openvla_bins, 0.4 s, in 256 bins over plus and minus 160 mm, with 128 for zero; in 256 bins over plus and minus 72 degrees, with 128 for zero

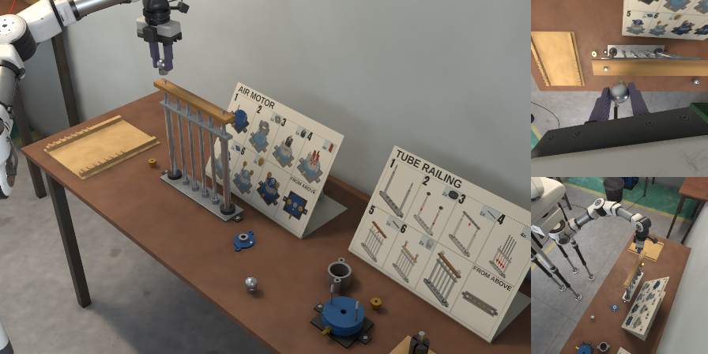R -273 -299 1668, 1 82 57, 86 29 -43, 31. Base. Camera 1117, 0 -81 -58

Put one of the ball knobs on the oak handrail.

123 114 145 128 121 122 43 128 128 128
